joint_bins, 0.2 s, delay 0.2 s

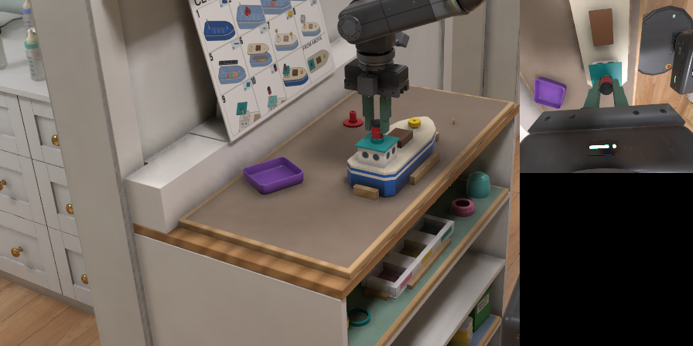R joints 7 20 91 0 69 91, 466 -113 149, 0 0 -100, -99 14 0, 21. Torso joints 366. Base. Camera -49 1303 857, 43 -77 -47, -89 -44 -8

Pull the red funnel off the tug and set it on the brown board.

128 128 128 128 129 128 0 128 128 128 128
